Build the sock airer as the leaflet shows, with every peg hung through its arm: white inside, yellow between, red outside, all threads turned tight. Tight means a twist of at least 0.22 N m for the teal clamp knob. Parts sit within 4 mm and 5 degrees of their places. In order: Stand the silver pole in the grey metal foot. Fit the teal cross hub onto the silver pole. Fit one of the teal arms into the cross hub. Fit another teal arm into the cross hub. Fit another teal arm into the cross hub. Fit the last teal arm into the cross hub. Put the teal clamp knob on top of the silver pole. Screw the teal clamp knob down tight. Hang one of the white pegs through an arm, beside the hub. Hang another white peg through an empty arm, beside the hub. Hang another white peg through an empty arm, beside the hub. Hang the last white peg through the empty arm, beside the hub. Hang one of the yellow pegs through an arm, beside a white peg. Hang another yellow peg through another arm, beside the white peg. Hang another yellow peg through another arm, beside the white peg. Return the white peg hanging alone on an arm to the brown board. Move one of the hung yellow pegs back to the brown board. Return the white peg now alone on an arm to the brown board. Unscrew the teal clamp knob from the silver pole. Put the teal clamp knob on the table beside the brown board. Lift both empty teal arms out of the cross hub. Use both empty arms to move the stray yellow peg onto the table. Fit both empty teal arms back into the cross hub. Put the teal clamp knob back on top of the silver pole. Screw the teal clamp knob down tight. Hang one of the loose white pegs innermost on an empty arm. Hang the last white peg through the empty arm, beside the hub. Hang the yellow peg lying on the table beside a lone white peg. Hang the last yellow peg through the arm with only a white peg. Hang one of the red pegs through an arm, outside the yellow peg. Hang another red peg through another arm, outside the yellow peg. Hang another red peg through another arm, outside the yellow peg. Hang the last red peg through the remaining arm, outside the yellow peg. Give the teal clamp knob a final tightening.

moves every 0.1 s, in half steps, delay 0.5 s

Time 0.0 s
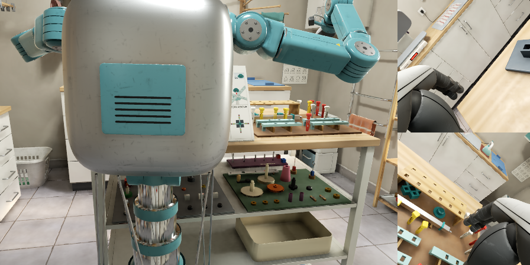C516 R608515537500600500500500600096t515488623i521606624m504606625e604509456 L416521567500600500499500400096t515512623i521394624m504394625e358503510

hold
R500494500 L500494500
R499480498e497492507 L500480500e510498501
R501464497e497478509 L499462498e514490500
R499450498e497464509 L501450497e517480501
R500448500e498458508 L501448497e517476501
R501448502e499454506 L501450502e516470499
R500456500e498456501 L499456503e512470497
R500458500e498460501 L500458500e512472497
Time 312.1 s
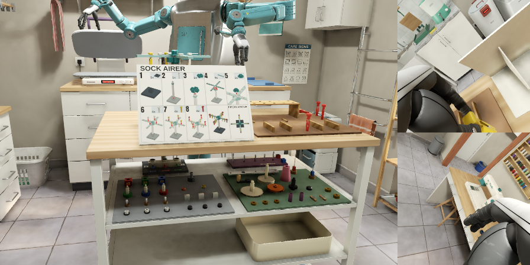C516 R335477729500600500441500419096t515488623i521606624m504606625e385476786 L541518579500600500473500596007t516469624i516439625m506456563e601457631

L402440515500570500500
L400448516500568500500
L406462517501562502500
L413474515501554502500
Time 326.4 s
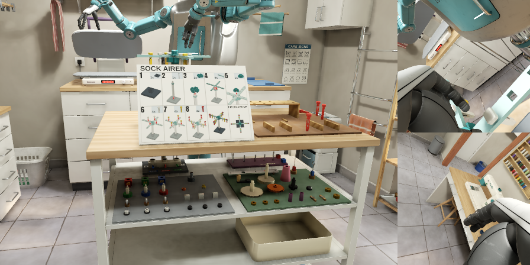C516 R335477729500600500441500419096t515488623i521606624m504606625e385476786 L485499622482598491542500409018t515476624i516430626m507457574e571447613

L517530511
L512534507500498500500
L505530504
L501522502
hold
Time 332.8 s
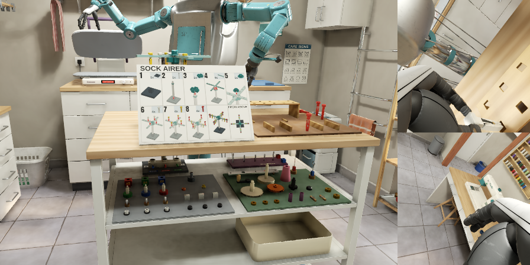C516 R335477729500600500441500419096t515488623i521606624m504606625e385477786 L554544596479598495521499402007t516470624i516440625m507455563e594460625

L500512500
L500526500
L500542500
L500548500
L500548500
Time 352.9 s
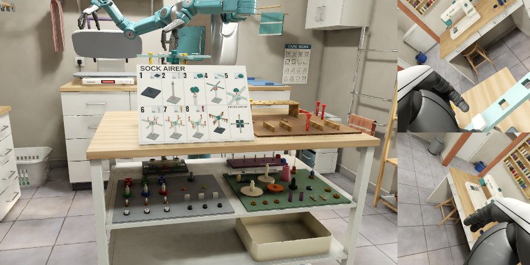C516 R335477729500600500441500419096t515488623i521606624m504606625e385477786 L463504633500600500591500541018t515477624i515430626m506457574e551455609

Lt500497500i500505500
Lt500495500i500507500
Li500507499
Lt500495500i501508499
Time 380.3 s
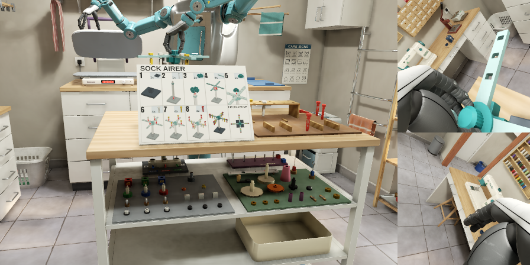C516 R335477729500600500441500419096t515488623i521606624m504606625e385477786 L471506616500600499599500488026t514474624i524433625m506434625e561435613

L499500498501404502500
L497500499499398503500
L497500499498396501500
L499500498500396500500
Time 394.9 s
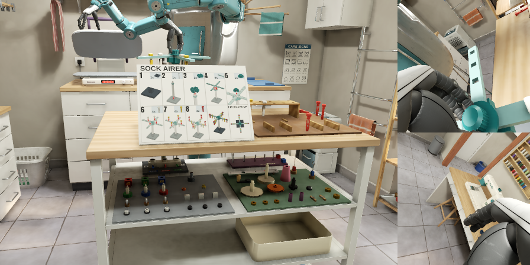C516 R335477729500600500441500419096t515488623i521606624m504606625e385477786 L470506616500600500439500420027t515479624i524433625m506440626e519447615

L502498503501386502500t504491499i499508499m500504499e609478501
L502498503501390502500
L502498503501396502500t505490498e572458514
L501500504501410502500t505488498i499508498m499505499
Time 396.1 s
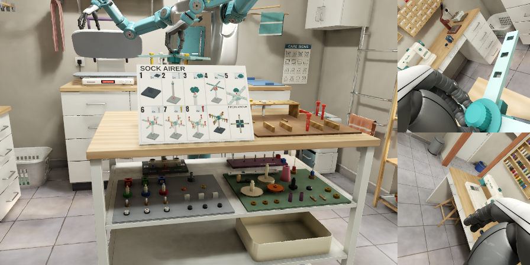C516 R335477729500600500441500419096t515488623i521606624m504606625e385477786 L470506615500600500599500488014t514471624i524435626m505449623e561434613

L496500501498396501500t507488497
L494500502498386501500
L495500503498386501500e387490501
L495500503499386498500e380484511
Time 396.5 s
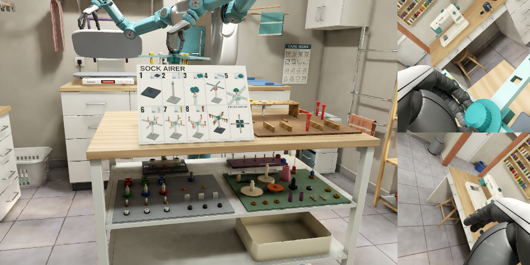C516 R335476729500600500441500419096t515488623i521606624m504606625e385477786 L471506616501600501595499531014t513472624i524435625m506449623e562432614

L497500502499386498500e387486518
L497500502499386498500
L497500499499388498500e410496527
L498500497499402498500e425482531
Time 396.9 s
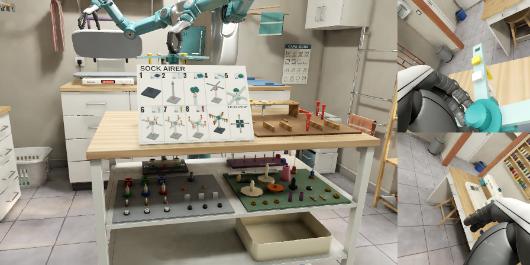C516 R335477729500600500441500419096t515488623i521606624m504606625e385477786 L471506615500600501553500585014t513471624i525435626m506449623e551437611

L498500497499418498500t508487497e440472533
L498500497499438498500e460474527
L497500495500456500500t506491498i498508498
L497500495500478500500t501497499i499502499
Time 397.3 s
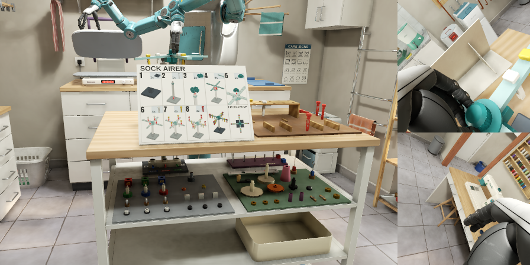C516 R335477730500600500441500419096t515488623i521606624m504606625e385477786 L471506616499600501474499597014t514472624i524435626m506449623e529436614

Lt499501500i500499500m500499500
Lt499502500m500498500
Lt500502500i500499500m500497500
Lt500503500i500498500m500497500
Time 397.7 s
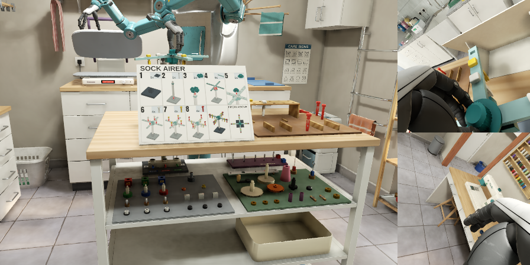C516 R335477730500600500441500419096t515488623i521606624m504606625e385477786 L471506616500600500424500565014t514472624i524435626m506449623e516431620

Lt501506500i500495499m501490501
Lt502511500i500489499m500476501
Lt502511500i499485499m500473501
Lt501507500i499488499m499475500
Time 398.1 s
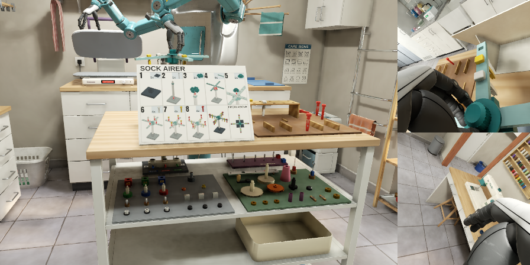C516 R335477729500600500441500419096t515488623i521606624m504606625e385477786 L471506616499600500418500557018t513474624i524433626m506448623e515431620

Lt501502500i500498500m500490500
Li500504500m500500501
Li500505501m500504502
Lm500504501
hold
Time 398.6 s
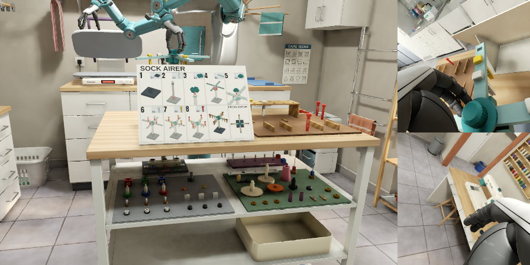C516 R335477729500600500441500419096t515488623i521606624m504606625e385477786 L470506616499600500418500557043t514483624i524422625m507428624e515431620

L500500500500510500500
L500500500500524500500
L500500500500544500500
L500500500500562500500e528478496
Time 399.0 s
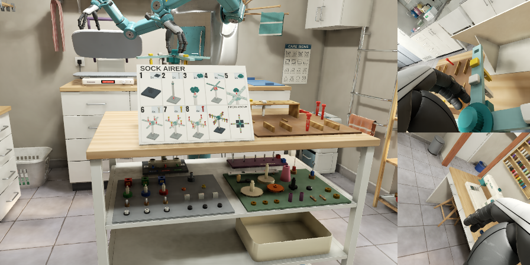C516 R335477729500600500441500419096t515488623i521606624m504606625e385477786 L470506616500600500418500557050t515485624i524420625m506420625e515431620

L500500500500582500500
L500500500500600500500
L500498500500610500500e579484481
L503498501500612500500
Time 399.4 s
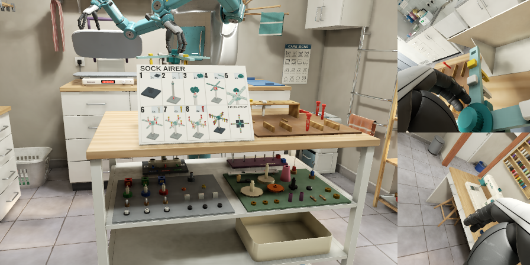C516 R335477729500600500441500419096t515488623i521606624m504606625e385477786 L470506616500600500423500563048t515485624i524421626m506422625e516431620

L503500501500612500500e604498483
L500502500500614500500
L500500500501612502500e614534486
L500500500501606502500
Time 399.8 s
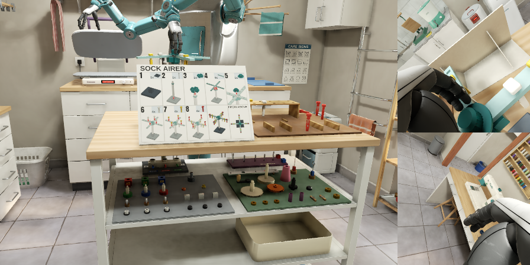C516 R335477729500600500441500419096t515488623i521606624m504606625e385477786 L470506616500600500470500595048t515485624i524421626m506422625e525427618

L502500499501596502500
L501500497500580500500
L499500498500568500500
L498500497500562500500
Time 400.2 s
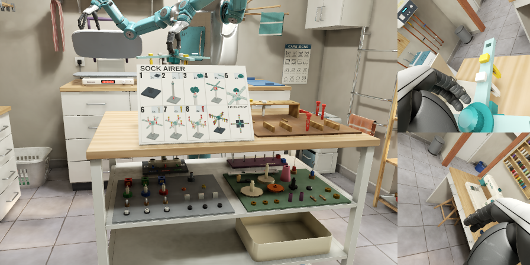C516 R335477729500600500441500419096t515488623i521606624m504606625e385477786 L470506616501600500549500587048t515485624i524421626m506422625e545427615

L499500496501562502500e512534492
L501500497500564500500
L502500499500566500500
L500500500500570500500
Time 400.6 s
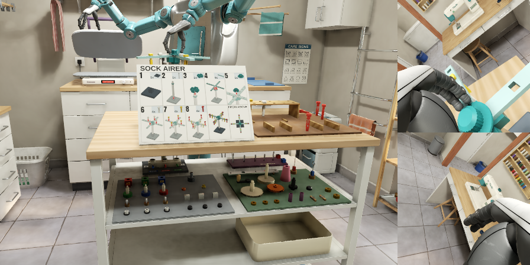C516 R335477729500600500441500419096t515488623i521606624m504606625e385477786 L471506616500600499594500535048t515485624i524421626m506422625e561431614

L498500501500582500500
L498500501500596500500
L498500501500606500500
L500502500500612500500e405522494
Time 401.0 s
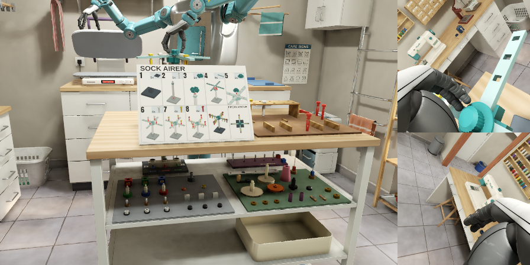C516 R335477729500600500441500419096t515488623i521606624m504606625e385477786 L471506616500600500600500490048t515485624i524421626m506422625e563436613

L498502501499614498500
L498500501499614498500e390506511
L500500500499614498500
L500500500497612499500t500498501i500503500m500503500e403494524
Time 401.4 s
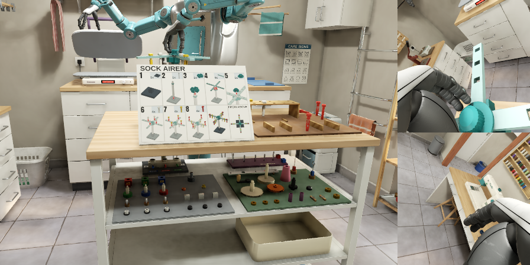C516 R335477729500600500441500419096t515488623i521606624m504606625e385477786 L471506616500600499577500437048t515485624i524421626m506422625e556446610

L500500500496600498500t500496501i500505500m500505500
L501500497496584498500t500496500i500505500
L501500497496564498500t500495500i500506500m500505500e462484516
L499500498497544499500t500495500i500506500m500505500e473478513
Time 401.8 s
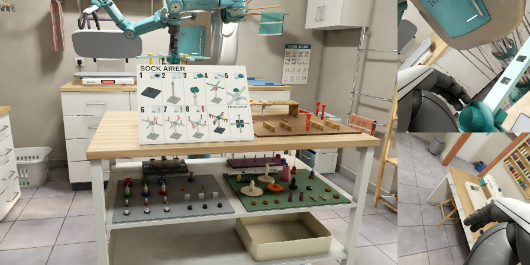C516 R335477729500600500441500419096t515488623i521606624m504606625e385477786 L470506616499600501507501400048t515485624i524421626m506422625e535450610

L500500500497524499500i500506500m500505500
Lt500496500i500506500m500505500
Lt500495500i500506500m500505500
L501500497500496500500t500495500i500506500m500505500
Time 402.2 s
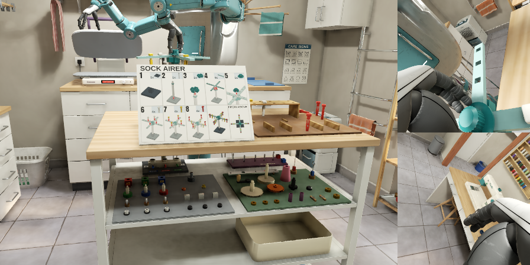C516 R335477729500600500441500419096t515488623i521606624m504606625e385477786 L470506616499600501440501420041t515482625i524425626m506426625e519450615

L499500498500484500500t500500499i500501500m500505500
L500500500500468500500t500494499i500503499m500501500
L500500500500448500500t501488497i499505498m500503498e525500488
L502500499500430500500t502485497i499506498m500503498
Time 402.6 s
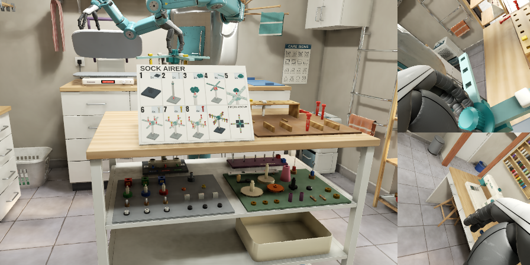C516 R335477729500600500441500419096t515488623i521606624m504606625e385477786 L470506616500600500424500435030t515477625i524432626m506432625e516447616

L502500499500410500500t502489498i499505499
L500500500500394500500m500505498
Re498500501 L500500500501388502500t503488497i499506498e601498478
L502500499501386502500t503487497i499507498m500506498
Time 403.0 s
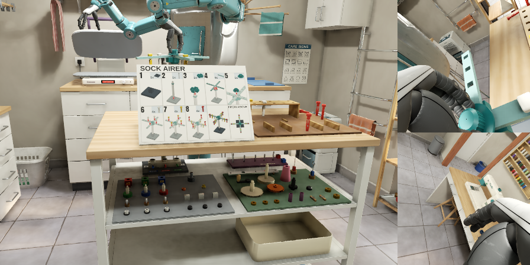C516 R335477729500600500441500419096t515488623i521606624m504606625e385477786 L470506616500600500432500427028t515478625i524435626m506435626e517447616

L502500499501386502500e611486493
L500500500501386502500
L500500500501392502500e588470509
L500500500498398501500
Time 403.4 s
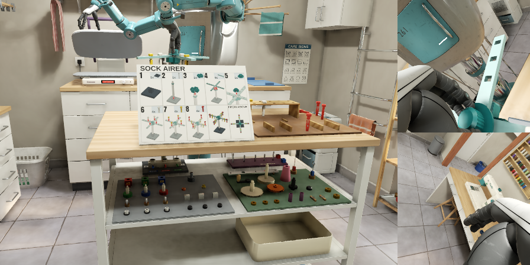C516 R335477729500600500441500419096t515488623i521606624m504606625e385477786 L470506616500600499488499401026t514475624i524435626m506434625e530448611

L500500500498412501500
L501500502501428502500e527452515
L501500502501438502500
L501500502500440500500e496450515
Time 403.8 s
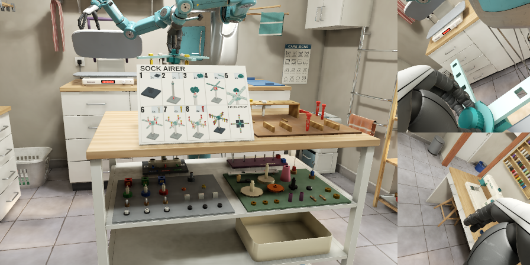C516 R335476729500600500441500419096t515488623i521606624m504606625e385476786 L470506616500600500565499424026t515475624i524435626m507434625e551445610

L501502502500440500500e498474508
L501502502500438500500e503508498
L500500500501438502500e503532491
L499502498501432502500e493546486
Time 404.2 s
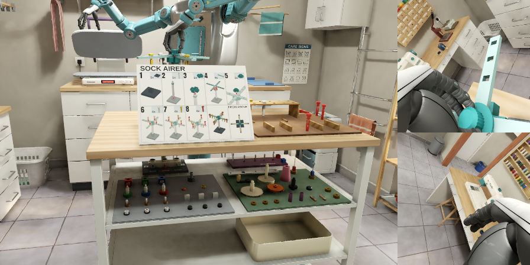C516 R335477729500600500441500419096t515488623i521606624m504606625e385477786 L470506616500600500598500478026t515475624i524435626m507434625e561436613

L499502498500412500500e463540484
L499500498500394500500
L499500498500386500500t503487497m499506498
L499500498500384500500e386492502
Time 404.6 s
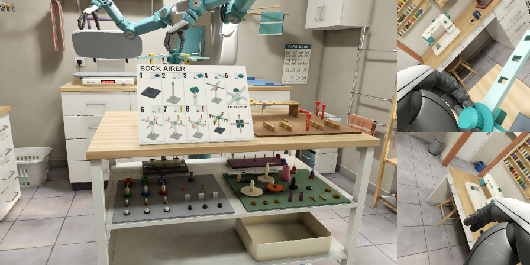C516 R335477729500600500441500419096t515488623i521606624m504606625e385476786 L471506616500600500598500521026t515475624i524435626m507434625e562431614

L500502500500384500500e381486512
L501502502499384498500e390486519
L501500502501384497500
L499502503501390497500e409490530
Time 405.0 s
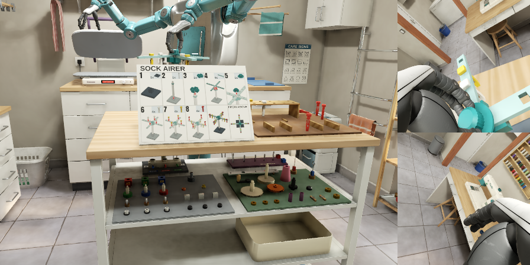C516 R335477729500600500441500419096t515488623i521606624m504606625e385477786 L471506616500600500568500573026t515475624i524435626m507434625e555438611

L499502503501404497500e427470535
L501500502499420498500e445470532
L500500500500440500500e464484522
L498500501502460499500t502491499i499505499m500504499
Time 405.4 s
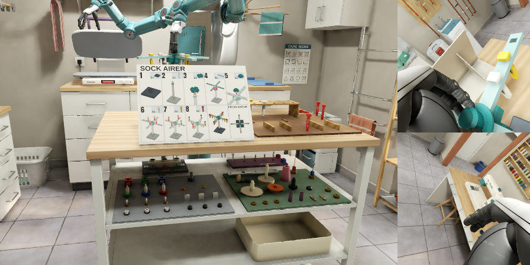C516 R335477729500600500441500419096t515488623i521606624m504606625e385477786 L471506616499600500492500600025t516475624i524435626m506434625e533435613

L500500500502480499500t500498500i500501500m500501500
L500502500500494500500t500501500i500499500m500499500
Lt500501500i500499500m500498500
Lt500502500i500498500m500498500
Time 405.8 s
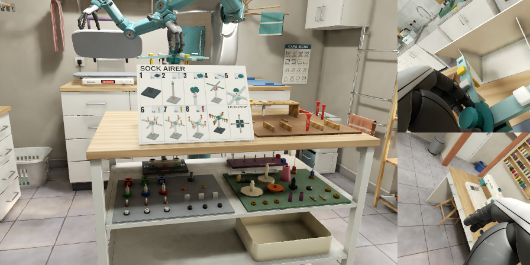C516 R335477729500600500441500419096t515488623i521606624m504606625e385477786 L471506616500600499430500571025t516475624i524435626m506434625e518432619

Lt500502500i500497500m500497500
L500500500t500507500i500490500m500493500
Lt500508500i500486499m500491500
Lt500506500i499486499
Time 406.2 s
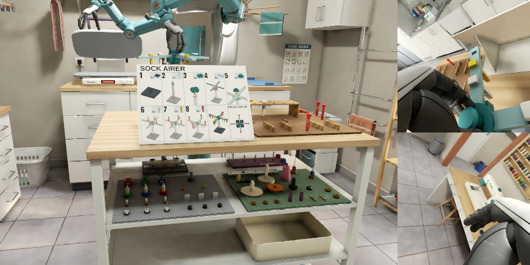C516 R335477729500600500441500419096t515488623i521606624m504606625e385476786 L470506616500600500418500557028t515477625i524434626m506433625e515432620

Li499494500m500496500
Li500501500m500498500
hold
hold
Li500501500
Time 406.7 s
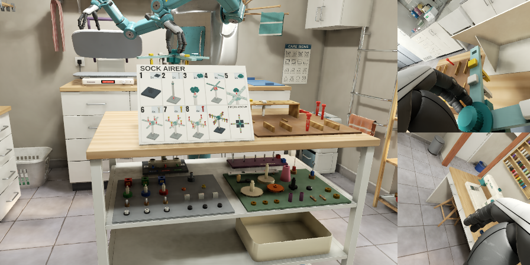C516 R335477729500600500441500419096t515488623i521606624m504606625e385477786 L470506616500600500418500557045t515483625i524423625m506425625e515432620

hold
L500500500500510500500
L500498500500526500500
L500498500500548500500
L500498500500566500500e528478496
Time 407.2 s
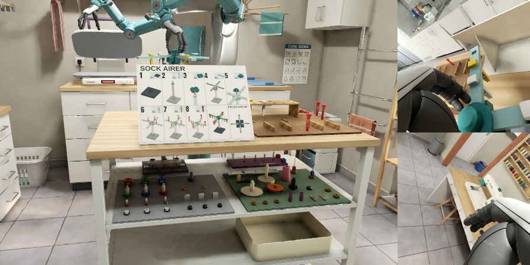C516 R335477729500600500441500419096t515488623i521606624m504606625e385477786 L470506616500600500418500557049t515485625i524421625m506422625e515432620

L500500500500584500500
L500500500500600500500
L500500500500610500500e582484482
L500500500500612500500
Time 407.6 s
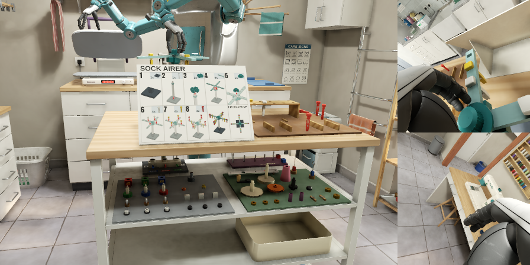C516 R335477729500600500441500419096t515488623i521606624m504606625e385477786 L470506616500600500426500567049t515485625i524422625m506422625e516431620

L501500502500612500500e606500482
L502500499500612500500
L500500500501610502500e614532486
L502500499503606501500
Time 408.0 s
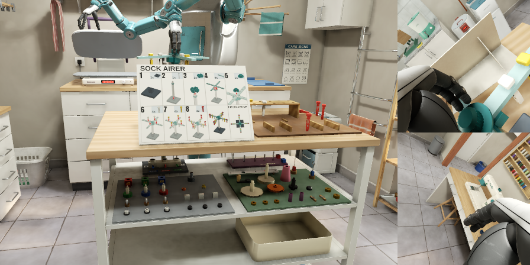C516 R335477729500600500441500419096t515488623i521606624m504606625e385477786 L470506616500600500481500598049t515485625i524422625m506422625e525427618

L502500499500596500500
L501500497501580502500
L499500498501568502500
L498498497500564500500e513512498
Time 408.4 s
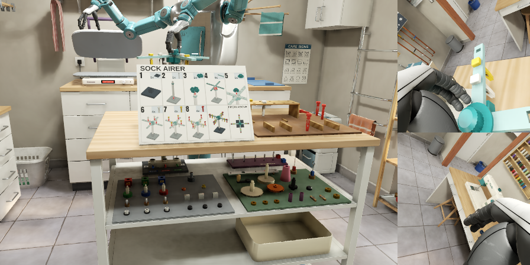C516 R335477729500600500441500419096t515488623i521606624m504606625e385477786 L470506616501600499559500581049t515485625i524422625m506422625e546427614

L498498497500564500500e511540491
L501500497500566500500
L502502499500568500500
L500500500500576500500
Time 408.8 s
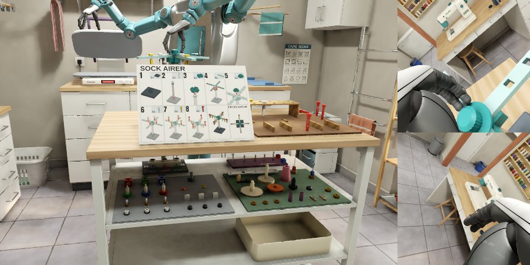C516 R335477729500600500441500419096t515488623i521606624m504606625e385477786 L471506616500600500596500528049t515485625i524422625m506422625e561431614

L498502501500588500500
L498500501500600500500e436532487
L500500500500608500500
L498500501500612500500
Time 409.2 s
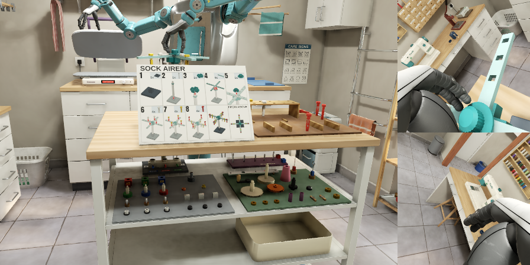C516 R335477729500600500441500419096t515488623i521606624m504606625e385477786 L471505616500600500598500481049t515485625i524422625m506422625e563438613

L498502501500614500500e390514504
L500502500499614498500
L500500500497614499500e394496521
L500500500497610499500t500495500i500504500m500505500
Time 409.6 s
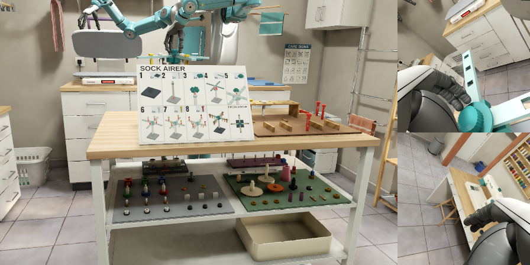C516 R335476729500600500441500419096t515488623i521606624m504606625e385476786 L471505616500600500567500425049t515485625i524422625m506422625e555446610

L500500500496596498500i500505500
L502502499496578498500t500495500m500505500e447492518
L499500496496558498500t500495500i500505500m500505500e465480516
L501500497497538499500t500495500i500504500m500505500
